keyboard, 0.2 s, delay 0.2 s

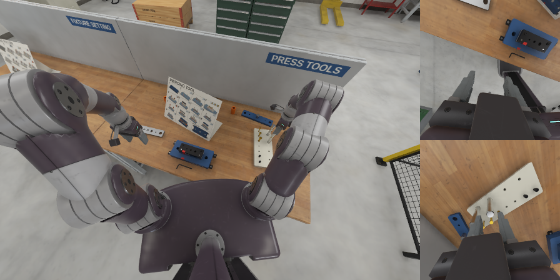R 404 697 474, -1 100 -1, -57 -1 -82, 36. L -330 551 322, -1 100 1, 99 1 -17, 66. Base. Camera 866, 0 86 50, 100 0 0

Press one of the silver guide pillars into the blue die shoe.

R> a1 f7 l1
